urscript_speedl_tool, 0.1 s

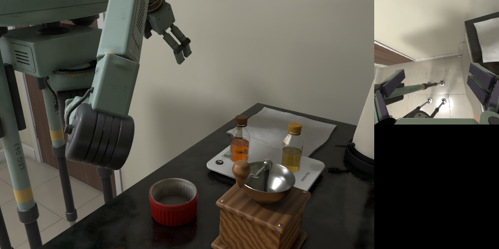R -57 207 921, 19 79 59, 72 29 -62, 120. Camera 434, 0 42 91, 100 1 0

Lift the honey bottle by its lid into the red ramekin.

speedl(in_tool([0.000, 0.000, 0.000, 0.00, 0.00, -0.01]), a=5)
rq_move(11)
